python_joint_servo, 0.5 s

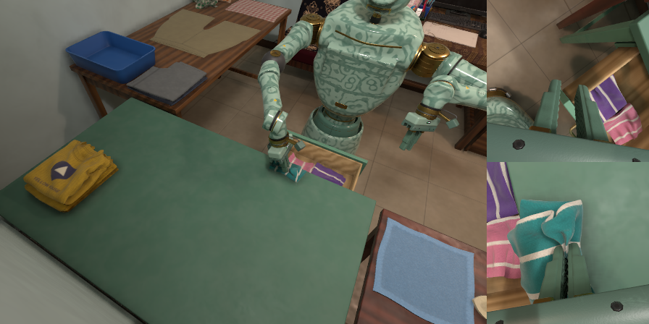R joints 104 11 -96 44 -95 85 -86, 694 -70 789, 0 34 -94, 100 1 1, 4. L joints 98 74 -74 142 110 -108 -33, 445 280 871, 34 0 -94, 67 -71 24, 18. Torso joints 167. Base. Camera 1311 67 1541, -57 -29 -77, -49 87 3
right.servo_j([1.811, 0.191, -1.684, 0.766, -1.652, 1.492, -1.503])
right.gripper.move(0.004)
left.servo_j([1.706, 1.292, -1.284, 2.480, 1.923, -1.883, -0.581])
left.gripper.move(0.018)
torso.move(0.167)
base.move(0.000, 0.000, 0.000)

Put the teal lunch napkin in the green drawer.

right.servo_j([1.800, 0.078, -1.691, 0.522, -1.633, 1.552, -1.653])
right.gripper.move(0.006)
